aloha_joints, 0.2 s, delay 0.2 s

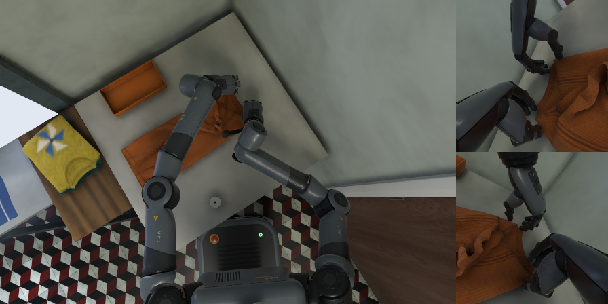R joints 42 26 -46 95 15 -87 65, 638 -69 809, 0 -1 -100, 98 -18 0, 27, tips 17 25 123, 26 69 125, 6 69 124, -15 69 121. L joints 78 19 -66 38 106 -54 -72, 750 6 811, 29 1 -96, -3 100 0, 28, tips 17 -24 123, 25 -69 125, 6 -69 124, -15 -69 121. Torso joints 559. Base. Camera 352 25 2049, 13 -1 -99, -9 -100 0
[1.360, 0.336, -1.157, 0.659, 1.850, -0.934, -1.257, 0.29, 0.017, -0.024, 0.123, 0.025, -0.069, 0.125, 0.006, -0.069, 0.124, -0.015, -0.069, 0.121, 0.726, 0.454, -0.809, 1.655, 0.259, -1.512, 1.130, 0.29, 0.017, 0.025, 0.123, 0.026, 0.069, 0.125, 0.006, 0.069, 0.124, -0.015, 0.069, 0.121, 0.559, 0.000, 0.000, 0.000]

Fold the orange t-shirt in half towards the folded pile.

[1.362, 0.328, -1.156, 0.648, 1.847, -0.935, -1.261, 0.29, 0.017, -0.024, 0.123, 0.025, -0.069, 0.125, 0.006, -0.069, 0.124, -0.015, -0.069, 0.121, 0.725, 0.453, -0.811, 1.652, 0.257, -1.507, 1.131, 0.29, 0.017, 0.025, 0.123, 0.025, 0.069, 0.124, 0.006, 0.069, 0.124, -0.015, 0.069, 0.121, 0.559, 0.000, 0.000, 0.000]
